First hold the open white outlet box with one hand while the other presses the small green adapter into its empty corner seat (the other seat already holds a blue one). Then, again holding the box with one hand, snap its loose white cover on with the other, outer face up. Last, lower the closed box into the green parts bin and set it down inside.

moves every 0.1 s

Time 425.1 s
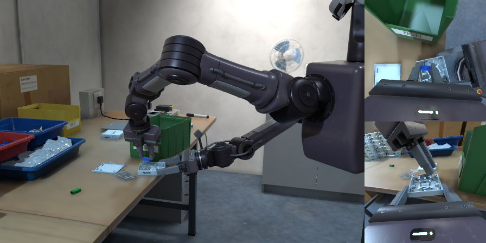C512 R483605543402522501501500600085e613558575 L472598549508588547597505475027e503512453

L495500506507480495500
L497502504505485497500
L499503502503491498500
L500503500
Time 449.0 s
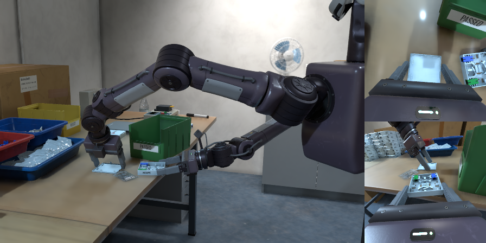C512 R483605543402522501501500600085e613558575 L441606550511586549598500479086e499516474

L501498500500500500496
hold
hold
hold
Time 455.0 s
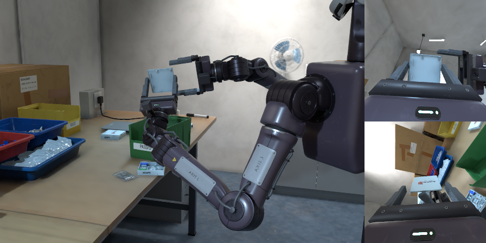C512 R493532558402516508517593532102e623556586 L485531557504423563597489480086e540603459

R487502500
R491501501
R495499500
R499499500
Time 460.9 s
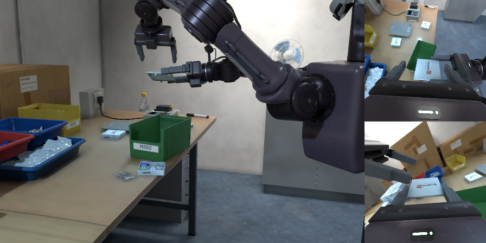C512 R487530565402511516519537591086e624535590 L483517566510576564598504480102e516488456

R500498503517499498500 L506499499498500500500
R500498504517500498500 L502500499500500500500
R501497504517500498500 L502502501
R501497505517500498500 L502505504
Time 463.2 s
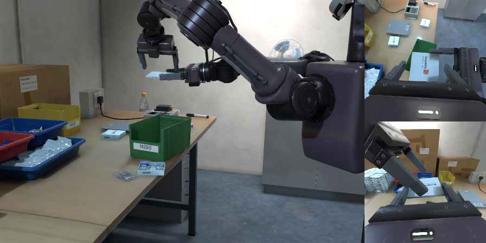C512 R486529569402509520519490598086e624522589 L483524569510576564598504480102e515490457

hold
L502500500
L502502501
L502504503500499500500
L502506504
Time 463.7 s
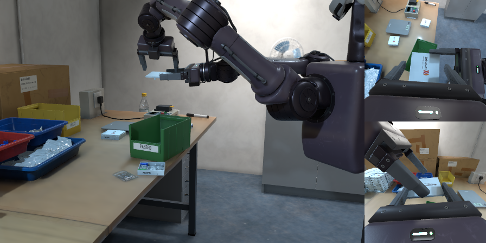C512 R486529569402509520519490598086e624522589 L484526570510576564598504481102e514490457

L502506503
L502505503
L502504502
L502502501
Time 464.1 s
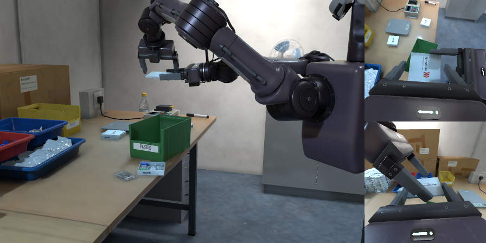C512 R486529569402509520519490598086e624522589 L484528571510576564598503481102e513491458

L502500500
hold
L502499500500500500480
hold
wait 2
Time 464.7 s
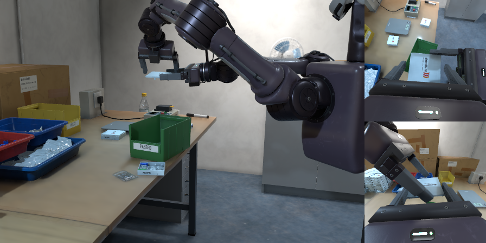C512 R486529569402509520519490598086e624522589 L484529572510576564598503481096e513491458

hold
hold
L501499499
hold
L501499499500500501494
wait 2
R502499500500500500518
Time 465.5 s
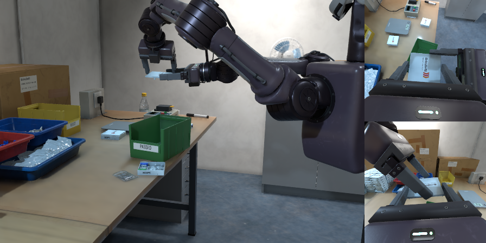C512 R486529569402509520519490598086e624522589 L484529572509576564598504481085e513491458

hold
hold
hold
hold
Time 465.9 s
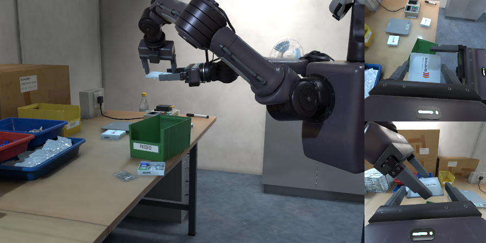C512 R486529569402509520519490598104e624522589 L484529572509576564598504481085e513491458

hold
R504500499
R508503499
R514508498
R521513497
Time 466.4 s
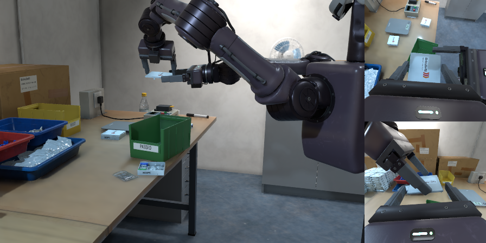C512 R489531569402509520519490598104e627523591 L484529572509576564598504481085e513491458

R526519494 L502500499
R527525489499499499500 L502502498
R524533483498498497500 L500509494500499500500
R519540478498497496500 L498520487499498499500
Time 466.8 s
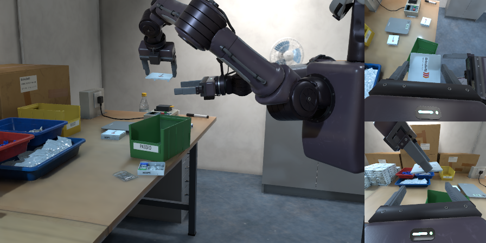C512 R499543564402511519518491598104e633526595 L484531571509576564598504482085e513492457

R514547474498496495500 L496532481498497499500
R508551474497495494500 L494541476498496500500
R503552476497495494500 L494545473498495500500
R497550479497496495500 L494546473497495499500
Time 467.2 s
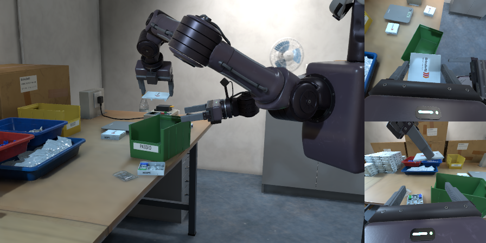C512 R503565554403520511510494599104e631533595 L481548561506578562599503487085e510502448

R493548481497497496500 L494546473497496499500
R489546484497497496500 L494547472497496500500e492542483
R486544486498497496500e480517485 L495545473497496500500e493545485
R485539488498497496500 L497539478497496500500e501521487
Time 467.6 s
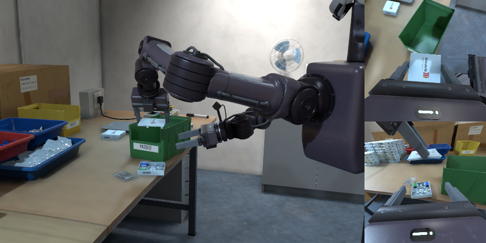C512 R498586546404526506506497600104e623542589 L478568549503580560600501494085e506521440

R485533490498497496500 L498533480498497500500e509494487
R488526494 L498527482498497500500
R491519495499499499500 L499520486
R495511497499499499500 L500512492499499499500
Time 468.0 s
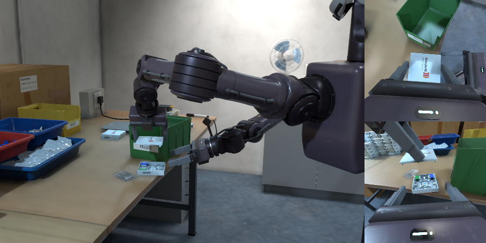C512 R492598543405530503502500600104e617548583 L476581543501582558600501497085e510518435

R499503499 L500504496
L501500499500499500500
hold
hold
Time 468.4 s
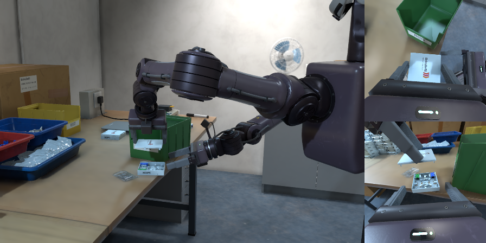C512 R491599543405531502502500600104e617548583 L476582542501582557600500499085e510517435

hold
hold
R499501500 L502502500
R496503500 L503506501
R493506500500499500500 L503511503
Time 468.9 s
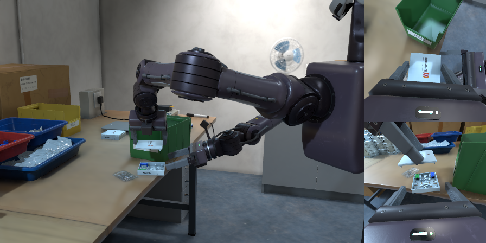C512 R490600543405531502502500600104e616549582 L476584542501582557600500499085e510518435

R490509500500499500490 L503515504499500500500
R490509499 L503517505
R492507500 L503518504
R496505500 L503516502500499501500
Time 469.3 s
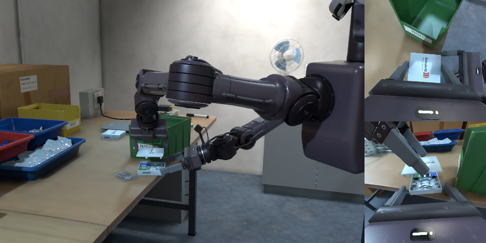C512 R485604543405531501501500600094e613552578 L477591544501582557600500498085e508522437

R499502500 L503514501
L502512500500500500500
L501510500
L501506499
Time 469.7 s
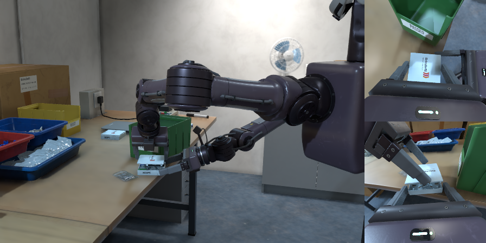C512 R485605543405531501501500600094e613552577 L477597545501583556600500499085e507524438

L502503499
hold
hold
R501499500 L501499499
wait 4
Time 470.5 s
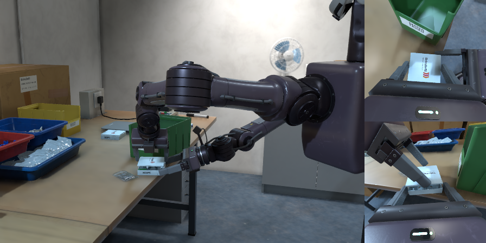C512 R485605543405531501501500600094e613552577 L477598545501583556600500499085e507524438

L501500500
L501501500
L502502500
L502503500
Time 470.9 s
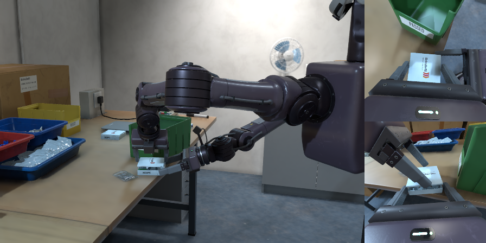C512 R485605543405531501501500600094e613552577 L477599545501583556600500499085e507525438

L502504500
L501503500
L501502500
hold
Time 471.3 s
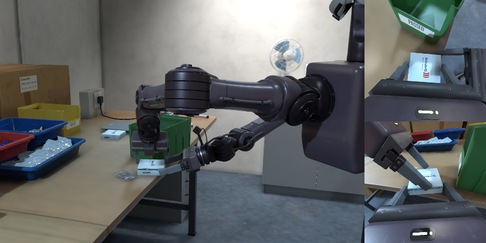C512 R485605543405531501501500600094e613552577 L477601545501583556600500499085e506526438

hold
R501499499500500500489 L502499499501500500490
hold
L501499499500500500500
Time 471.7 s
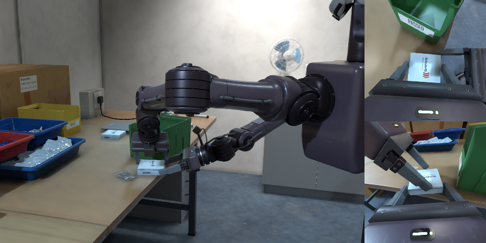C512 R485605543405531501501500600094e613552577 L477601545501582557600500499085e506525438

hold
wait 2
R502499499500500500496
hold
hold
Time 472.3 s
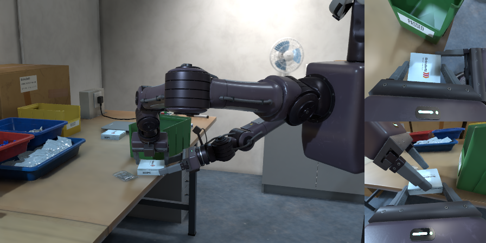C512 R485605543405531501501500600086e613552577 L477601545501582557600500499085e506526438

hold
L501500500
L501502500
L501504500
R501499499500499500500 L501507499
L501509499
L501511499
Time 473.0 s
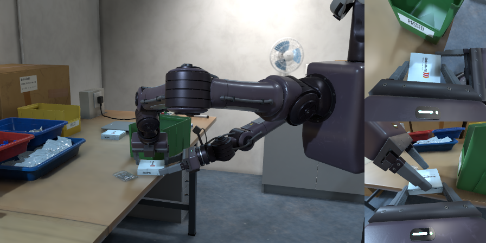C512 R485605543405532501501500600086e613552577 L477602545501582558600499499085e506526438

L501513499
L501515499
L501517499
L501519499
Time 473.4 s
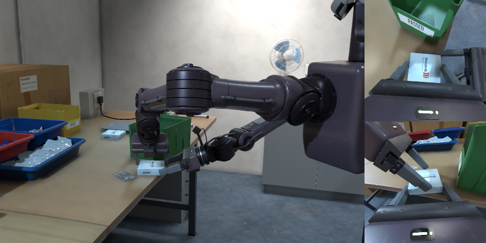C512 R485605543405532501501500600086e613553577 L477602545501581558600500499085e506526438

R500500500500500500500 L500500500500500500500
L501500499499500500500
hold
R502500500 L503499499
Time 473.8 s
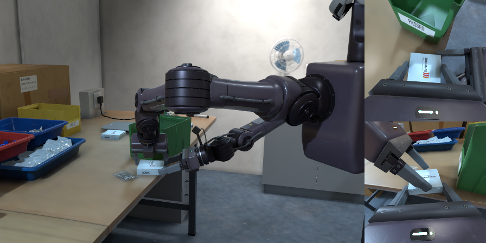C512 R484605543405531501501501600086e613553577 L477602546501581558600500499085e506525438

hold
hold
R502500500500500500516 L502499499499500499517
L503500499498500499500
hold
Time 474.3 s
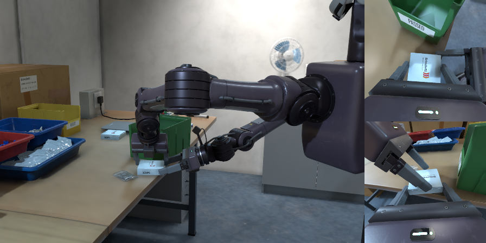C512 R484605543405531501501501600086e613552577 L477602546501582557600500499089e506526438

hold
hold
hold
L501499499
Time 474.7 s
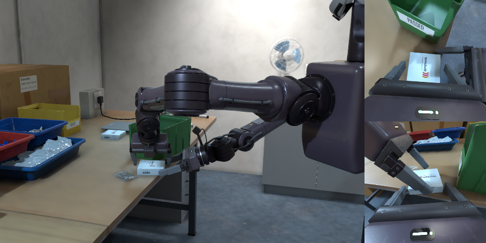C512 R484605543405531501501500600101e613553577 L478602545501582557600499499102e506527439

R504496501 L501498499499500500500
R508492500 L501498499498500500500
R516485499 L501498499494500501500
R524480499 L501500498490499501500
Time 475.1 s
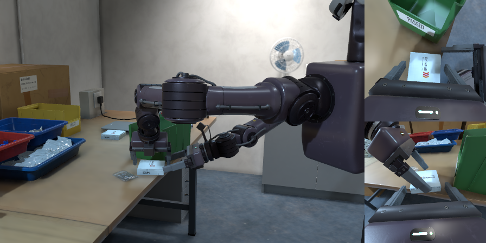C512 R489601543405532501501501600102e615550581 L477602545501586551600500499102e505530440

R531480499 L501502497488499500500
R536481498 L502503496486500500500e490548534
R535484498 L503502498487501500500e491524533
R529489498 L503500500490501501500e492501525
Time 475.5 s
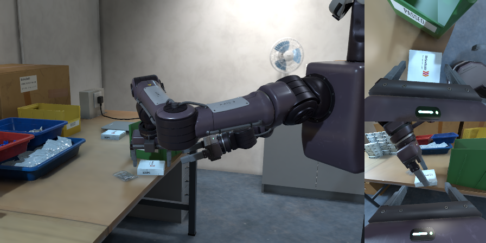C512 R504594543405532501501501600102e624544590 L478603545501594535600499499102e501547451

R524492499 L502501499491501501500e493490519
R522492499 L502501499492501500500e494486516
R521492499 L501500498493500500500e494482515
R523492498e506497505 L501500498493500500500e495480515
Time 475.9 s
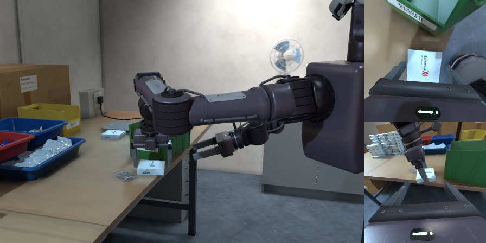C512 R513591543405532501501501600102e631541594 L478604544502597523600499498102e498541458

R527491498 L500501498492500500500e495480517
R529490499 L501501498491500501500
R528490499 L501500497491500501500
R523492499 L501500498493500500500e499481517
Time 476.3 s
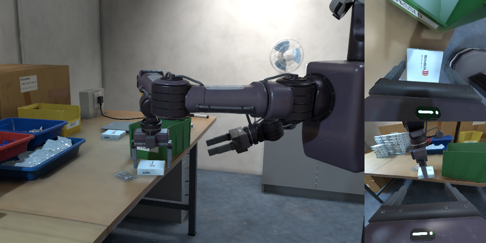C512 R525587542405532501501501600102e638537599 L478605543501599511600499498102e497533465

R517494499 L500499498496499500500
R509497499 L500500498498500501500
hold
L501499500500500500500
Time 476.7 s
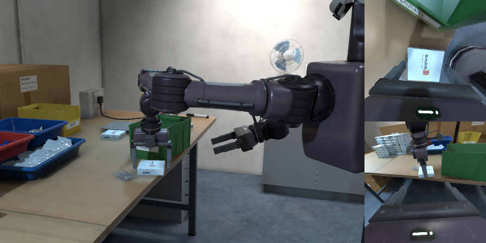C512 R528586542405532501501501600102e641536600 L477605543501600508600499499102e497530467

hold
hold
hold
L501500500e500496501
L501502501501500501500e501493502
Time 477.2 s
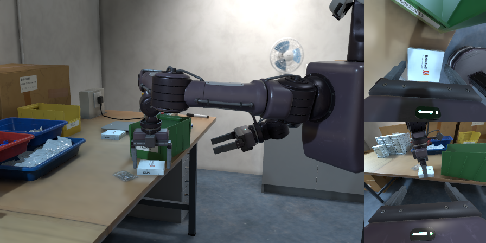C512 R528586542405532501501501600102e641536600 L477605543501600508600499499102e497530467

L500502501
L500501500
L501501500
hold
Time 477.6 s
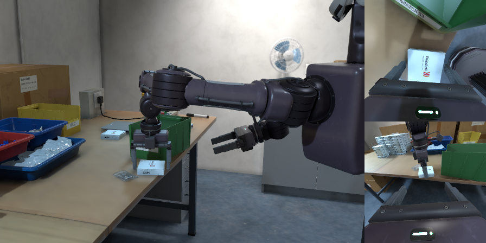C512 R528586542405532501501501600102e642537600 L477606544500600509600500499102e497529467

hold
L501498500501500500480
hold
hold
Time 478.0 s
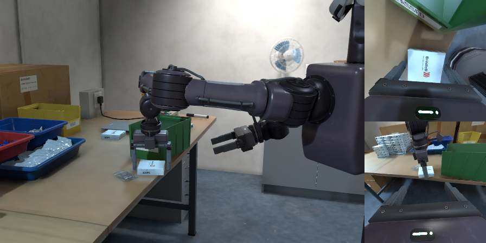C512 R528586542405532501501501600102e641537600 L477606544500600510600500499102e497529467

hold
hold
hold
hold
L502499499500500501495
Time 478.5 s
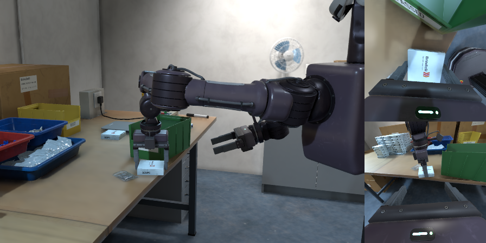C512 R528586542405532501501501600102e641537600 L477606544500600510600500499086e497529467

hold
hold
hold
hold
hold
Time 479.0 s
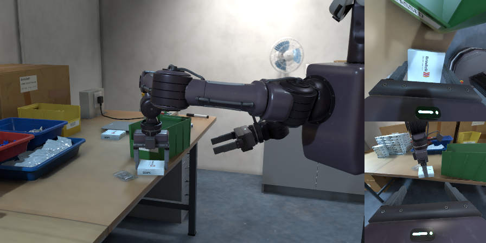C512 R528586542405532501501501600102e641537600 L477606544500600510600500499086e497529467

L501493500e500494504
L501484500e501487503
L501471500500500500500e502483503
L501462500e503479505
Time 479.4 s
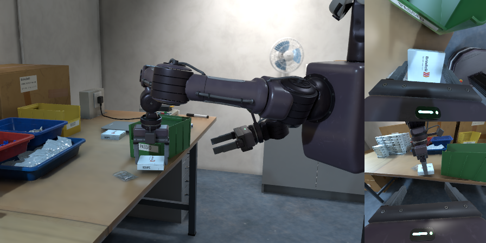C512 R528586542405532501501501600102e641537600 L477600544500600510600500499086e497524467

L501456500e506468505
L501453500e510461505
L501453502500498500500e512461508
L501455507499495500500e513464514
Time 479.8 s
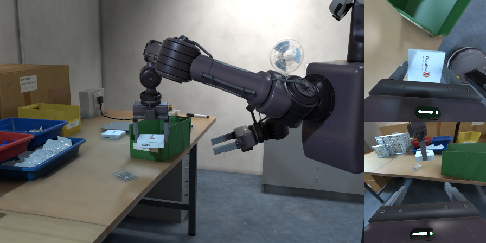C512 R528586542405532501501501600102e641537600 L477580544500600510600500500086e501509468

L502461517499488500500e513468525
L502468528499481500500e514473535
L502476537499476500500e514480543
L503482541500474500500e514486549
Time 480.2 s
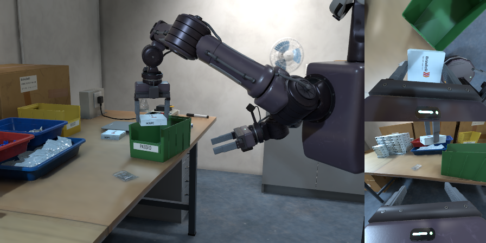C512 R528586542405532501501501600102e641537600 L477566555498600508596500526086e507497481

L503489542500472500500e516492550
L502494542500472501500e519496552
L502500542500472501500e521502552
L502505542501472501500e521511553
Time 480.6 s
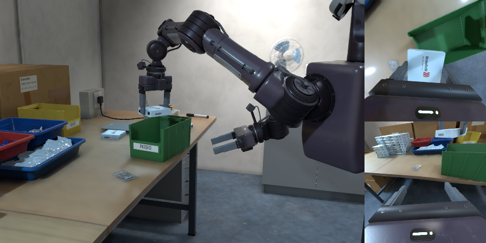C512 R528586542405532501501501600102e641537600 L478564574495600506577500564086e515495503

L502511539501473501500e520520553
L502515536501475501500e523525551
L502513527501482501500e522520541
L502508517501488501500
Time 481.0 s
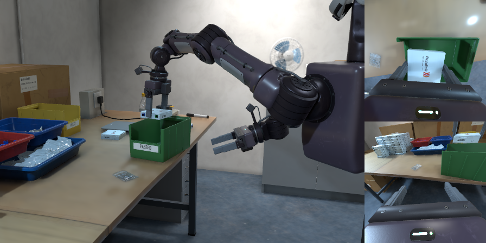C512 R528586542405532501501501600102e641537600 L478570590493600504549500587086e524503523

L502502507501494501500
hold
hold
L502500498
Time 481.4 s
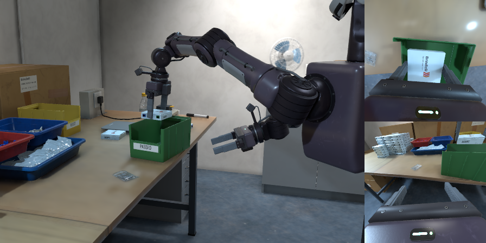C512 R528586542405532501501501600102e641537600 L478570593492600504545500590086e526505526

L502500498
hold
L503499497
hold
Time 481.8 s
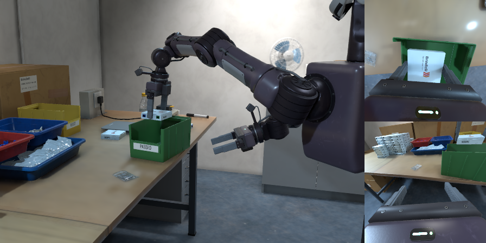C512 R528586542405532501501501600102e641537600 L478571592492600504545500589086e526505525

L502500497
hold
hold
hold
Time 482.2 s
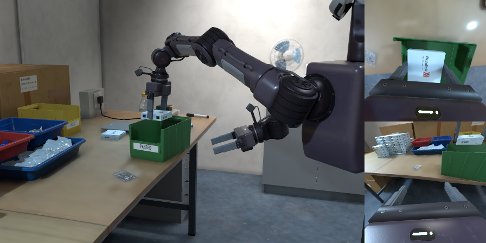C512 R528586542405532501501501600102e641537600 L478571592492600504545500589086e525504525

L503503498
L504509498
L503518498
L503525498
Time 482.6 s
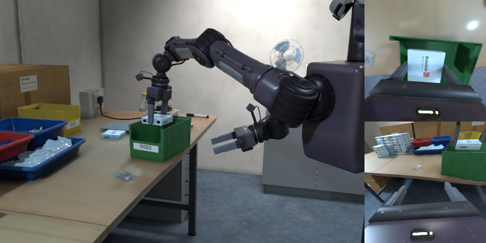C512 R528586542405532501501501600102e641537600 L478577592491600504545500589086e523505523

L502530498
L502532499
L502533499
L502532499
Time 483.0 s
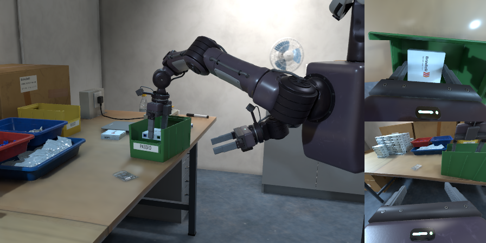C512 R528586542405532501501501600102e641537600 L479591592492600504545500589086e518511521

L502530499
L501527498
L501520499
L502513499
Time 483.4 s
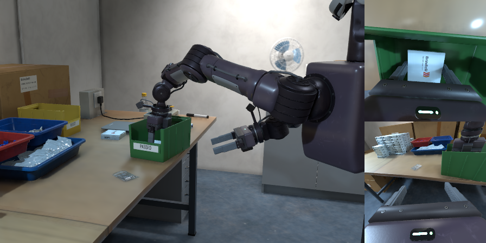C512 R528586542405532501501501600102e641537600 L478602592492600504545500589086e516517521

L502508499
L502506499e500511504
L501504499
hold
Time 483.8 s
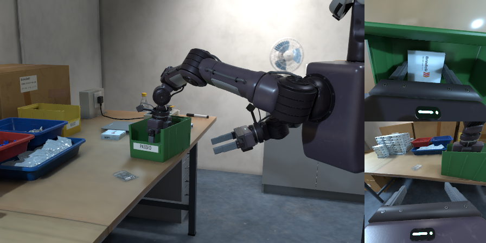C512 R528586542405532501501501600102e641537600 L478605592491600504545500589086e515519521

L502500499
L502500499
hold
hold
L502500499500500500510
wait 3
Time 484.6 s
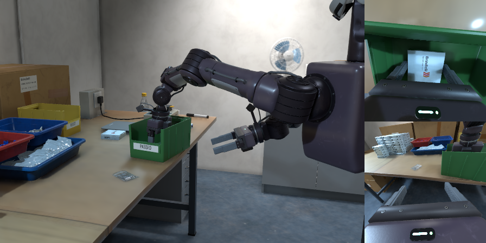C512 R528586542405532501501501600102e641537600 L479605592492600504545500589096e515519521

hold
hold
L501497499
L501494499
L502488499
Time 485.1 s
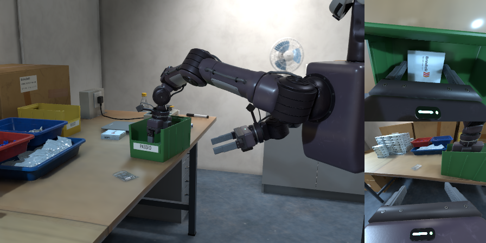C512 R528586542405532501501501600102e641537600 L478605592492600504545500589096e515519521

L502482499
L502475499
L501467499
L502461499
